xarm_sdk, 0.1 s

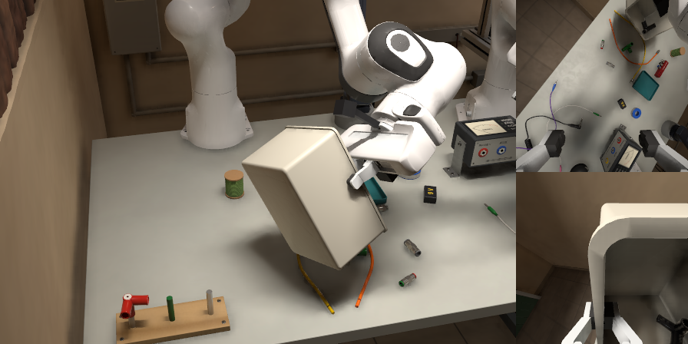R 616 -108 230, 61 -65 -45, -79 -46 -40, 3. L 520 221 300, 5 -43 -90, -64 -70 30, 80. Camera 1402 -259 759, -84 0 -55, 1 100 -1
right.set_servo_cartesian([616.3, -107.5, 230.3, -138.6, -52.9, -94.7])
right.set_gripper_position(31)
left.set_servo_cartesian([519.6, 220.8, 300.0, 161.3, -18.1, -36.4])
left.set_gripper_position(850)

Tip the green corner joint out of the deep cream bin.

right.set_servo_cartesian([618.1, -113.1, 241.9, -141.6, -48.4, -93.2])
right.set_gripper_position(1)
left.set_servo_cartesian([519.7, 220.7, 300.0, 161.3, -18.1, -36.4])
